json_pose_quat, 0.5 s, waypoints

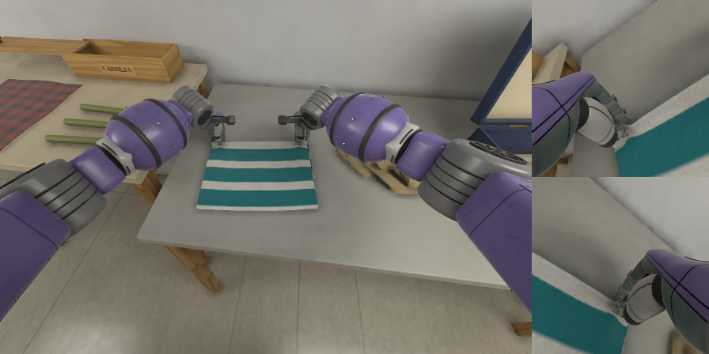R 692 -104 31, 0 0 -100, 100 0 0, 0, tips 15 43 122, 18 58 125, 4 56 124, -13 53 122. L 692 146 31, 0 0 -100, -100 0 0, 0, tips 15 -43 123, 22 -55 126, 4 -53 124, -13 -48 122. Base. Head 0 52. Camera 172 0 511, 61 0 -79, 0 -100 0
{"right": {"position": [0.692, -0.104, 0.031], "rotation": [0.001, -0.708, -0.707, -0.001], "gripper": 0.000, "thumb": [0.015, 0.043, 0.122], "index": [0.018, 0.058, 0.125], "middle": [0.004, 0.056, 0.124], "ring": [-0.013, 0.053, 0.122]}, "left": {"position": [0.692, 0.146, 0.031], "rotation": [0.000, -0.706, 0.708, -0.001], "gripper": 0.000, "thumb": [0.015, -0.043, 0.123], "index": [0.022, -0.055, 0.126], "middle": [0.004, -0.053, 0.124], "ring": [-0.013, -0.048, 0.122]}, "base": [0.000, 0.000, 0.000], "head": [0.000, 0.909]}

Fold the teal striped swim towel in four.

{"right": {"position": [0.696, -0.105, 0.026], "rotation": [-0.001, -0.708, -0.706, -0.001], "thumb": [0.019, 0.069, 0.109], "index": [0.019, 0.039, 0.117], "middle": [0.005, 0.050, 0.121]}, "left": {"position": [0.697, 0.146, 0.025], "rotation": [0.002, -0.707, 0.708, -0.002], "thumb": [0.019, -0.071, 0.108], "index": [0.019, -0.034, 0.116], "middle": [0.005, -0.045, 0.120]}, "head": [0.000, 0.908]}
